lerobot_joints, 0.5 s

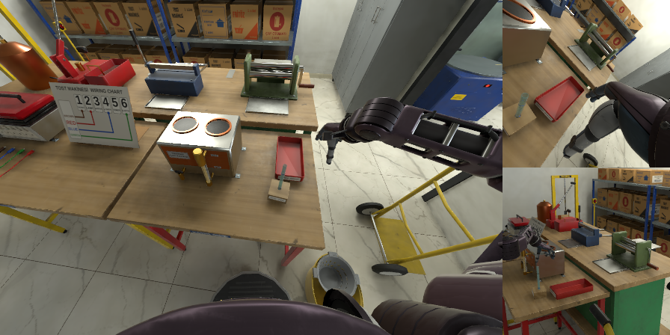R joints 96 69 -95 123 61 -69 60, 480 -239 282, 0 1 -100, 100 0 0, 81, tips 13 -11 103, 20 89 104, 5 90 105, -9 34 56, -18 33 50. Torso joints 738. Base. Camera 123 -11 652, 62 -1 -79, -2 -100 -1
{"j1.pos": 96.3, "j2.pos": 68.7, "j3.pos": -95.0, "j4.pos": 122.8, "j5.pos": 61.0, "j6.pos": -68.9, "j7.pos": 60.2, "grip.pos": 100, "thumb_x.pos": 12.6, "thumb_y.pos": -10.6, "thumb_z.pos": 103.2, "index_x.pos": 19.7, "index_y.pos": 88.9, "index_z.pos": 104.3, "middle_x.pos": 5.2, "middle_y.pos": 89.6, "middle_z.pos": 105.3, "ring_x.pos": -8.6, "ring_y.pos": 33.5, "ring_z.pos": 56.3, "little_x.pos": -17.9, "little_y.pos": 32.8, "little_z.pos": 50.2, "t1.pos": 737.6, "forward.pos": 0.0, "left.pos": 0.0, "turn_left.pos": 0.0}

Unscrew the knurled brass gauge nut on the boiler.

{"j1.pos": 96.3, "j2.pos": 69.3, "j3.pos": -94.9, "j4.pos": 122.9, "j5.pos": 61.1, "j6.pos": -68.6, "j7.pos": 59.8, "grip.pos": 100, "thumb_x.pos": 12.5, "thumb_y.pos": -10.3, "thumb_z.pos": 103.3, "index_x.pos": 19.8, "index_y.pos": 89.0, "index_z.pos": 104.3, "middle_x.pos": 5.3, "middle_y.pos": 89.6, "middle_z.pos": 105.3, "ring_x.pos": -8.6, "ring_y.pos": 33.6, "ring_z.pos": 56.0, "little_x.pos": -17.6, "little_y.pos": 32.5, "little_z.pos": 49.7, "t1.pos": 737.6, "forward.pos": 39.2, "left.pos": 88.1, "turn_left.pos": 2.5}
